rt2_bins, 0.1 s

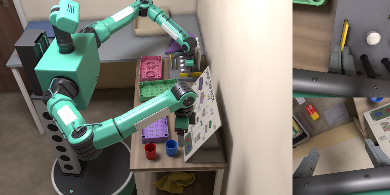R 636 -395 339, -1 0 -100, 6 100 0, 88. L 629 349 56, 0 0 -100, -13 99 0, 3. Base. Camera 677 -1195 1269, -15 72 -67, 99 15 -7

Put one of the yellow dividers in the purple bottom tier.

0 128 128 128 128 128 128 51 128 128 134 128 128 128 255 128 128 128
